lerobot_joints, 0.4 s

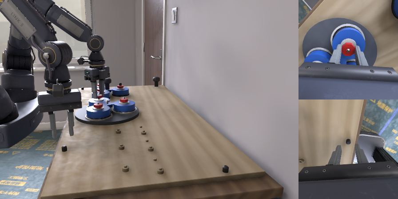R joints -15 14 -45 121 -12 40 58, 329 -363 73, 0 0 -100, -97 -22 0, 35. L joints -65 54 -54 100 28 54 142, 429 19 84, 0 0 -100, 67 74 0, 33. Torso joints 519. Base. Camera 448 -1061 358, 18 95 -27, 98 -19 0
{"right_j1.pos": -15.1, "right_j2.pos": 13.9, "right_j3.pos": -45.0, "right_j4.pos": 120.7, "right_j5.pos": -12.3, "right_j6.pos": 40.5, "right_j7.pos": 57.7, "right_grip.pos": 31, "left_j1.pos": -64.8, "left_j2.pos": 54.0, "left_j3.pos": -53.6, "left_j4.pos": 99.7, "left_j5.pos": 27.8, "left_j6.pos": 53.9, "left_j7.pos": 141.9, "left_grip.pos": 30, "t1.pos": 518.7, "forward.pos": 0.0, "left.pos": 0.0, "turn_left.pos": 0.0}

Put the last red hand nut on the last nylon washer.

{"right_j1.pos": -15.1, "right_j2.pos": 13.9, "right_j3.pos": -45.1, "right_j4.pos": 120.7, "right_j5.pos": -12.3, "right_j6.pos": 40.5, "right_j7.pos": 57.7, "right_grip.pos": 32, "left_j1.pos": -57.2, "left_j2.pos": 47.7, "left_j3.pos": -40.7, "left_j4.pos": 99.7, "left_j5.pos": 13.7, "left_j6.pos": 50.5, "left_j7.pos": 100.8, "left_grip.pos": 0, "t1.pos": 518.5, "forward.pos": 0.0, "left.pos": 0.0, "turn_left.pos": 0.0}
